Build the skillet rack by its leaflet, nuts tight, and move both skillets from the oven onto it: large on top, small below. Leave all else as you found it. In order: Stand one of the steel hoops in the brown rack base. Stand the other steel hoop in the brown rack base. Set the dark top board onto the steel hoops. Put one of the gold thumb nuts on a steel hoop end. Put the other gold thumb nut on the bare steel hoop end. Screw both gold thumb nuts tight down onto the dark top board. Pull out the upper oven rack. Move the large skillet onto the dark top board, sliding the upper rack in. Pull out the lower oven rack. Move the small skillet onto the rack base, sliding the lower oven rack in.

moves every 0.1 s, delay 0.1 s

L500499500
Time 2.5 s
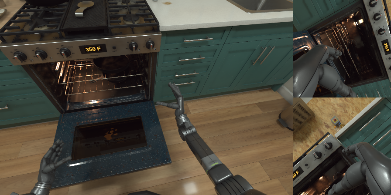C550 R527635371416485552553457573096t515488623i521606624m504606625r487607622l472604602e572625261 L410662306566483574572483432096t515512623i521394624m504394625r487393622l472396602e412620197 E492541

E507499
R500499500 E526496
E554492
E586488
E615484
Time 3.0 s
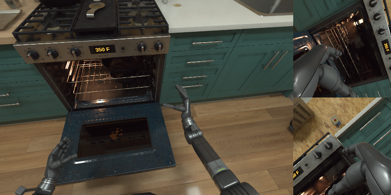C549 R544635366423485563562457566096t515488623i521606624m504606625r487607622l472604602e575626251 L420662317574483565563483424096t515512623i521394624m504394625r487393622l472396602e409621208 E499540

E639480
E655477
E665476
E666476
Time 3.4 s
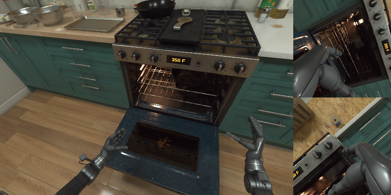C541 R620638308479485597590457513096t515488623i521606624m504606625r487607622l472604602e573628199 L492665347598483505502483401096t515512623i521394624m504394625r487393622l472396602e415623268 E538535

E658477
E642479
E617483
E588487
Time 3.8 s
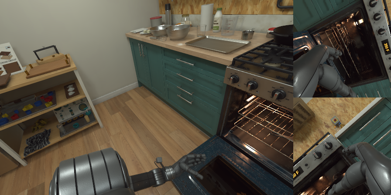C531 R643641221540485590580457458096t515488623i521606624m504606625r487607622l472604602e541632161 L564668328582483445443483420096t515512623i521394624m504394625r487393622l472396602e455627310 E574530

E555492
hold
hold
hold
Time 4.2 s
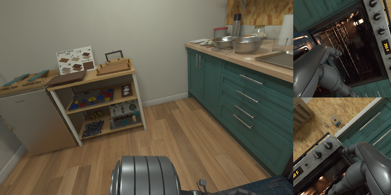C528 R640643195556485581571457443096t515488623i521606624m504606625r487607622l472604602e528633155 L581670314570483431429483432096t515512623i521394624m504394625r487393622l472396602e471628317 E585528

hold
hold
hold
R497492498499501503500 L503487497503500502500
R493482496497502506500 L507472494506500504500
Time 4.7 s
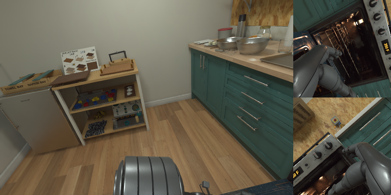C528 R639641193558488581571459443096t515488623i521606624m504606625r487607622l472604602e526634154 L582667313570486430429484432096t515512623i521394624m504394625r487393622l472396602e471628318 E585528

R488471493495502510500 L510456491509499506500
R484465492494503513500 L512446489512499507500
R482459491494504515500 L514440488513499508500
R482456491493504516500 L516437487513499509500
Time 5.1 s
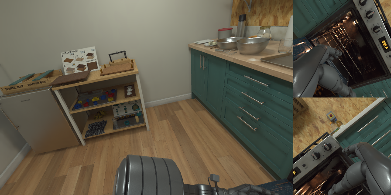C528 R633627190562506578575468442096t515488623i521606624m504606625r487607622l472604602e512635147 L588646309572505430431488428096t515512623i521394624m504394625r487393622l472396602e463621324 E585528

R482455492493503517500 L516438487513499509500
R482454492493503517500 L517437487514499509500
R482455491493504517500e503497492 L517438487513499509500e525477538
R483455491493504517500 L517438486513499509500e537473542
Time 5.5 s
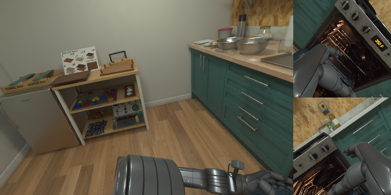C528 R626612187562526574578479441096t515488623i521606624m504606625r487607622l472604602e507635145 L594625305571525434433492426096t515512623i521394624m504394625r487393622l472396602e468614336 E585528

R483455491493504518500 L517438486513499509500
R483457492494504518500 L517439487513499510500
R484461492494503516500 L516442488512499510500e562476524
R486464492495503515500 L514445489512499509500e564492506
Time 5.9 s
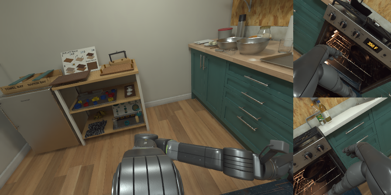C528 R618593183557548567578493438096t515488623i521606624m504606625r487607622l472604602e521630140 L601598299566547442435497424096t515512623i521394624m504394625r487393622l472396602e490602350 E585528

R489471493496502513500 L511454490510499508500e559503493
R491477495496502510500 L509462491508500506500
R495488497 L505478495505500503500
R497495499499500502500
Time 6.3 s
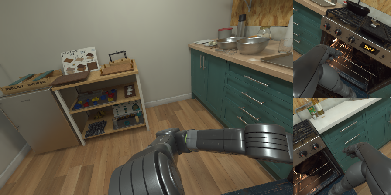C528 R615586181553557563577500436096t515488623i521606624m504606625r487607622l472604602e535624137 L604586296563557447436500423096t515512623i521394624m504394625r487393622l472396602e509602349 E585528

hold
hold
hold
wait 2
L500498499
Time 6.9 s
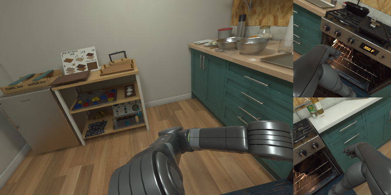C528 R615586181552557563577500436096t515488623i521606624m504606625r487607622l472604602e535624137 L604586296563557448436500423096t515512623i521394624m504394625r487393622l472396602e509602349 E585528

hold
hold
hold
R500497500 L499497500
R499492500e501496505 L499492500e502502494
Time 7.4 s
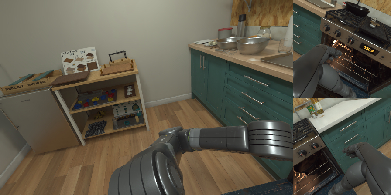C528 R615586181552557563577500436096t515488623i521606624m504606625r487607622l472604602e536624137 L604586296563557448436500423096t515512623i521394624m504394625r487393622l472396602e510601349 E585528

R499486500e498491510 L499486500e501501489
R498480499500500499500e495485512 L498480499e500496486
R498475499e496481512 L498475499e500491486
R499471499e499478512 L498472499e502488486
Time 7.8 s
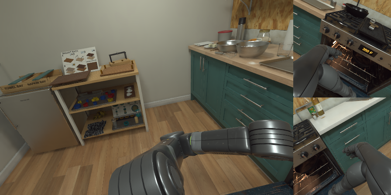C528 R619585181553557563577499436096t515488623i521606624m504606625r487607622l472604602e539625142 L608585297563557447436500423096t515512623i521394624m504394625r487393622l472396602e515607344 E585528

R500471500e500476511 L500471500e502485487
R500475500e497477509 L500474500e500484489
R499478500e495478507 L500477499e498483491
R499478499e495479507 L499478499e498483491
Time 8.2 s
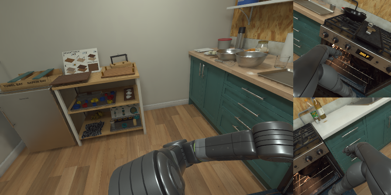C528 R624585182553557563577499436096t515488623i521606624m504606625r487607622l472604602e544625146 L614584297563557447436500423096t515512623i521394624m504394625r487393622l472396602e521610340 E585528

R500478499e496479507 L499478499e498484491
R500479499e495479506 L500479500e497483492
R500479500e495479506 L501479500e498483492
R500478499e496478506 L500478500e499482492
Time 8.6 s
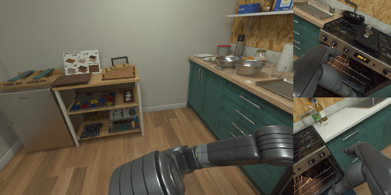C528 R628585182553557563577499436096t515488623i521606624m504606625r487607622l472604602e546625149 L617585298563557447436500423096t515512623i521394624m504394625r487393622l472396602e524612337 E585528

R500478499e497478506 L500478499e499483492
R500478500e498478507 L500477499e500483491
R500479500e497479507 L500478499e500483491
R500480500e497479507 L500479500e499484491
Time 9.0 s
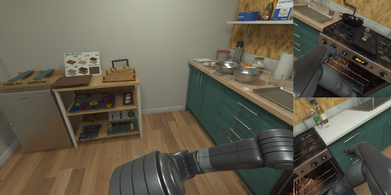C527 R632586182553557563577500436096t515488623i521606624m504606625r487607622l472604602e549625152 L621585298563557447436500423096t515512623i521394624m504394625r487393622l472396602e528614334 E585528

R500479499e498479507 L500479500e499484491
R500479500e498479508 L500479499e500485490
R500481499e497480509 L500481499e500486488
R500485500500500501500e494483509 L500485500e497488487
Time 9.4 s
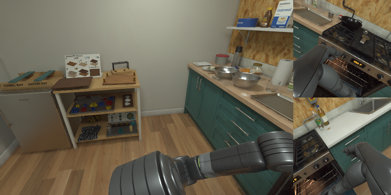C527 R634587183553557563577499436096t515488623i521606624m504606625r487607622l472604602e550627155 L623586298563557447436500423096t515512623i521394624m504394625r487393622l472396602e530618330 E585528

R499490500e495488509 L500490500e498494487
R499496499e497496508 Le500500490
L499499499
hold
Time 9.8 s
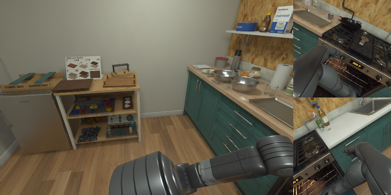C527 R635589183552558563577500436096t515488623i521606624m504606625r487607622l472604602e549628158 L624589298563557447436500423096t515512623i521394624m504394625r487393622l472396602e530621326 E585528

hold
hold
hold
E489502
E464507
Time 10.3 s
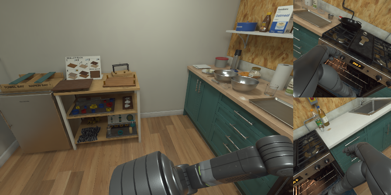C527 R635589183552558563577500436096t515488623i521606624m504606625r487607622l472604602e549628158 L624588298563557448436500423096t515512623i521394624m504394625r487393622l472396602e530621326 E585528

E431513
E399519
R500499500 E374523
E363526
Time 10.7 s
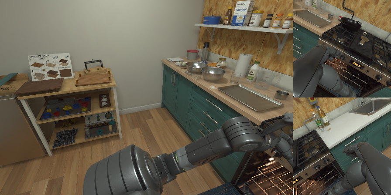C531 R642587234526558578595500468096t515488623i521606624m504606625r487607622l472604602e571627181 L590587338578557474468500405096t515512623i521394624m504394625r487393622l472396602e492619330 E564532

E366525
E384522
E414516
hold
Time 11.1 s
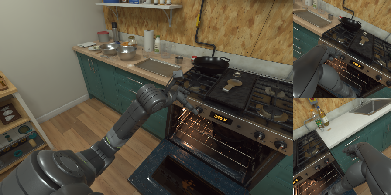C537 R620585305484558580598500520096t515488623i521606624m504606625r487607622l472604602e585625223 L523585369580557516519500402096t515512623i521394624m504394625r487393622l472396602e442617313 E534537

hold
hold
hold
hold
